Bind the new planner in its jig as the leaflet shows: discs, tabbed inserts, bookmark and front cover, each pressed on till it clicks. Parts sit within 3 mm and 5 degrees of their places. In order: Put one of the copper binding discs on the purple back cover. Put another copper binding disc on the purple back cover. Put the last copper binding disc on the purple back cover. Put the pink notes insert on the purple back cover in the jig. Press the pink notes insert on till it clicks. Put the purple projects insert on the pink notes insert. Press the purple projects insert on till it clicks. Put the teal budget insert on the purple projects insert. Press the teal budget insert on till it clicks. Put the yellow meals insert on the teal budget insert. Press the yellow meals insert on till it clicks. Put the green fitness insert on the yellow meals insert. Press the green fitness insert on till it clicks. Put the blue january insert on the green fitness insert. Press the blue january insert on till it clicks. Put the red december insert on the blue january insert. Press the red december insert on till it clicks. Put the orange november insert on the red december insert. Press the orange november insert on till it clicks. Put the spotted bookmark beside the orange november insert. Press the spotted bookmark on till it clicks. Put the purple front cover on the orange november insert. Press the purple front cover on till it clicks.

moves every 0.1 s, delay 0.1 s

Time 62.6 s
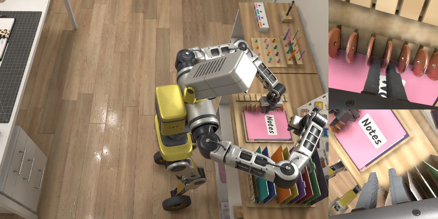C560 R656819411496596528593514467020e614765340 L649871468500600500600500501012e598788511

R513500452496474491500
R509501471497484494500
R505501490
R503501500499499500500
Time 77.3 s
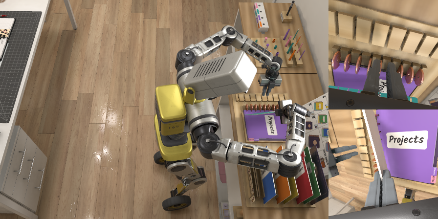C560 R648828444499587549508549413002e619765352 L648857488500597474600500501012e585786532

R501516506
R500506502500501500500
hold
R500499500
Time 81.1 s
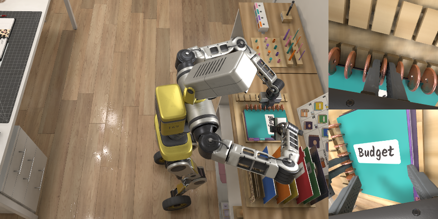C560 R648852434501587549508549413065e619776348 L648871475500600500600500501012e596788515

R500453498495472490466 L500498496
R501456495495472490500 L499494498
R502459491495472490500 L500488498
R502466483495472490500e496484498 L500491491
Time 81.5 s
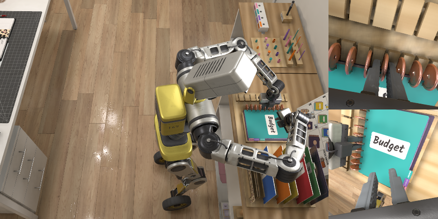C560 R649832433496591542550538422020e618768348 L648870473500600500600500501012e596787515

R503474475495472490500 L500497483
R503484464495472490500 L500505485
R503491455495472489500 L500510493
R504496450495472489500 L500513498
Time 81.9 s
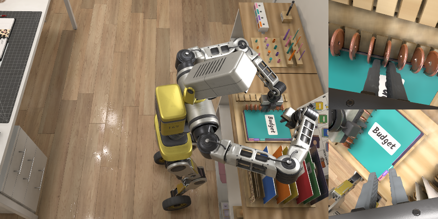C560 R650821422494594533583523448020e615763343 L648868468500600500600500501012e598787512

R504498448495472490500 L500513499
R505500447495472491500 L500515500
R506500450495474491500e481502475
R505501469496484494500
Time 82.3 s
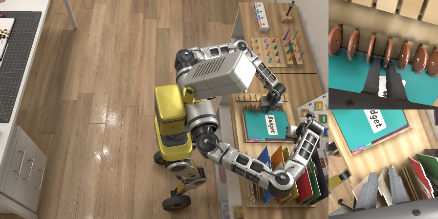C560 R651819400498597524599505486020e607765330 L648870467500600500600500501012e598788511

hold
hold
hold
hold
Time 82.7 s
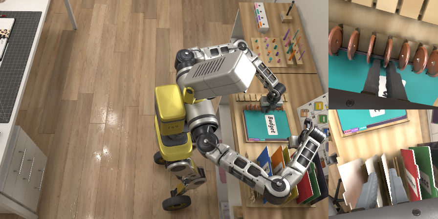C560 R652819392500598521600499500020e604765326 L648870467500600500600500501012e598788511

hold
R503501500
R505502501
hold
hold
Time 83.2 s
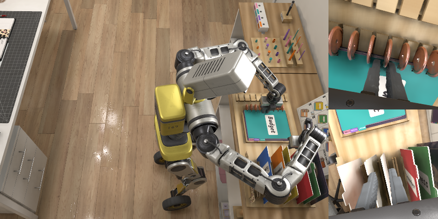C560 R652819392500598521600500500020e604765327 L648870467500600500600500501012e598788511

hold
R501517483493500500500 L500499503
R501534466487500500500 L500483508499500500500
R499539460486500501500 L501472522493500500500
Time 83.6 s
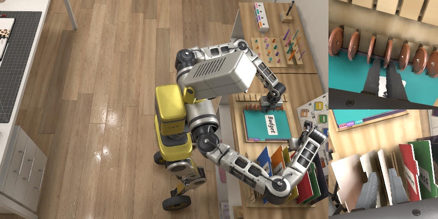C560 R653824387500599514600500500020e604765326 L648869468500600500600500501012e598788511

R497534463488500500500 L499471537486500500500
R499525476493500500500 L499480545483500500500
R500514489498500500480 L500488541484500500500
R500506496 L500494524490500500500
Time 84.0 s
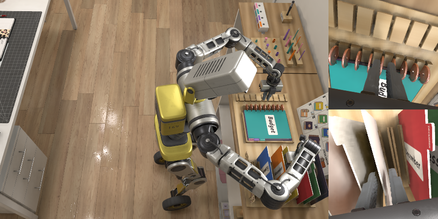C560 R652837374500600500600500500020e603770323 L648858484500598480600500501012e589784527

L500498508
hold
R501497499 L500501500500500500500
R501478500 L500501500
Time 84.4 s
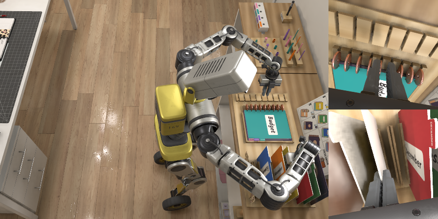C560 R652838373500600500600500500002e602770323 L648857488500597474600500501012e585785532

R501459507501500500500e497483501
R500459527505500499500
R500469547510500499500
R500478559513500500500
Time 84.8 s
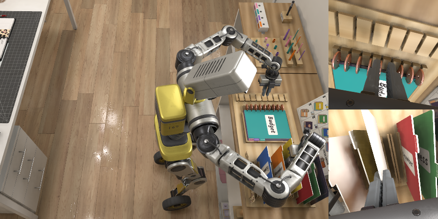C560 R652823381500600506600500500002e602765324 L648857488500597474600500501012e585786532

R500483563514500500500
R500485565514500500500
R500484565514500500500e517495527
R500484564514500500500e516495528
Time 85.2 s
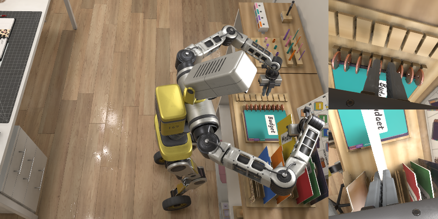C560 R652815408500597526600500500002e610763334 L648857488500597474600500501012e585786532

R500485562514502501500e514498527
R500494551512512506500e512501524
R501503536508523511500
R502509521505529514500
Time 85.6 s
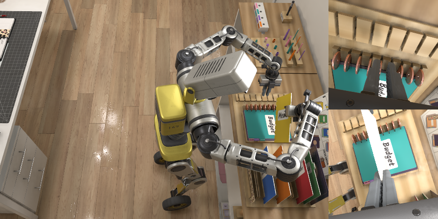C560 R652811433499590543599507488002e616762346 L648857488500597474600500501012e585786532

R501513511502531515500
R501514508501531516500
R501514508501530516500
R501514507501530516500 L500500500
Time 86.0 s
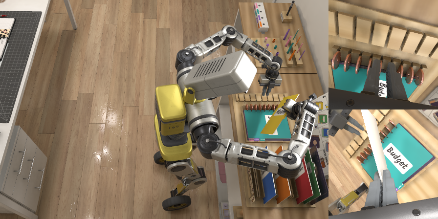C560 R653817438498589546579529447002e618763350 L648857488500597474600500501012e585786532

R501514507501531516500
R501513507502531516500e502498506
R501514507502531516500
R501515508501530516500
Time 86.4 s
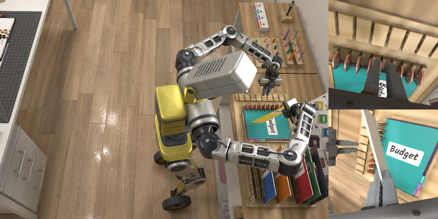C560 R653823441499587549538546420002e619763352 L648857488500597474600500501012e585785532

R501519509501527515500
R501523511501518510500
R500525511500508504500
R500516507
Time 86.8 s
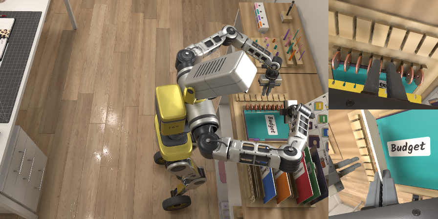C560 R654832446499586550501550414002e620765356 L648857488500597474600500501012e585785532

hold
hold
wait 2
R499499500
R498499499
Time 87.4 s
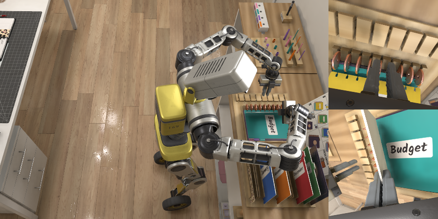C560 R654834447500587550501550413002e621766358 L648857488500597474600500501012e585785532

R498499499
hold
hold
R500500501
R500503505
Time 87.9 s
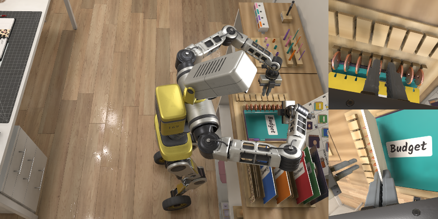C560 R653834447500587550501550413002e621766358 L648857488500597474600500501012e585785532

R500506510500501501500
R500506511
R500504509500500500540
R500502505501500500540
